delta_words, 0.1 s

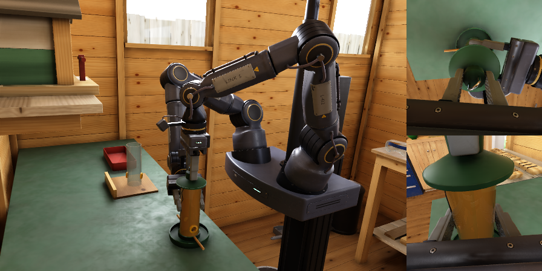R -16 444 807, 23 25 -94, -97 0 -23, 57. L -16 343 810, 0 100 -1, -28 1 96, 32. Base. Camera 550, 1 28 96, 100 -5 0

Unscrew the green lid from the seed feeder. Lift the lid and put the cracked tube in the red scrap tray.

R down 4 tipaway 1 close 5 L left 1 down 1 near 1 close 32 B500500500
